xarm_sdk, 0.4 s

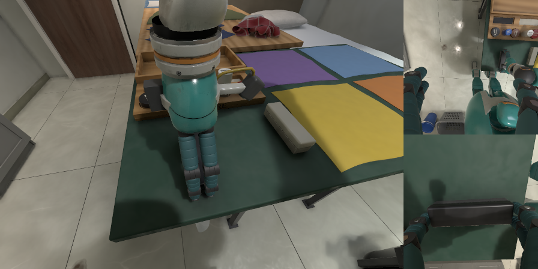R 334 -34 830, 1 0 -100, -100 0 -1, 118, tips 0 -68 146, 12 67 147, -12 67 147. L 399 182 1254, 0 0 -100, 0 -100 0, 126, tips 0 75 145, 12 -74 147, -12 -74 147. Base. Head -12 48. Camera 185 -16 1041, 65 -14 -74, -21 -98 0
right.set_servo_cartesian([334.4, -34.4, 829.9, -179.4, 0.0, -89.7])
right.set_gripper_position(793)
right.move_thumb(0.0, -68.1, 146.5)
right.move_index(11.5, 66.6, 146.6)
right.move_middle(-11.5, 66.9, 147.0)
left.set_servo_cartesian([399.4, 181.8, 1254.4, 179.9, 0.0, 0.0])
left.set_gripper_position(850)
left.move_thumb(0.0, 75.1, 145.4)
left.move_index(11.5, -74.1, 146.5)
left.move_middle(-11.5, -74.1, 146.5)
base.move(0.0, 0.0, 0.0)
head.move(-12.0, 48.1)

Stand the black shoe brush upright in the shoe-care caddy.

right.set_servo_cartesian([334.2, -34.5, 846.2, -179.4, 0.1, -89.8])
right.set_gripper_position(692)
right.move_thumb(0.0, -54.6, 148.9)
right.move_index(11.5, 55.4, 148.8)
right.move_middle(-11.5, 54.9, 148.9)
left.set_servo_cartesian([399.2, 182.0, 1254.7, 179.9, 0.1, 0.0])
